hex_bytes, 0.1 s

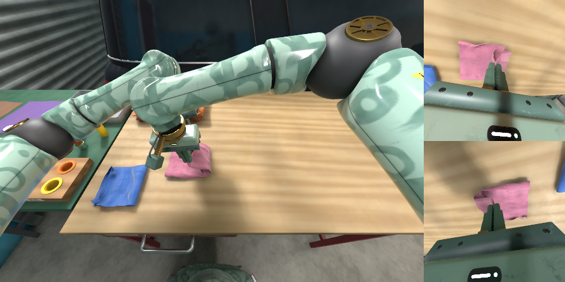R -74 352 241, 13 99 8, -99 13 1, 2. L -79 350 343, 22 97 -9, 98 -22 0, 2. Base. Head 0 49. Camera 1252, 0 75 66, 100 0 0

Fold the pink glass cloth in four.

80D84E8258277FF7E3FFF8027AF82E7CF7FE807FFF800800800800800
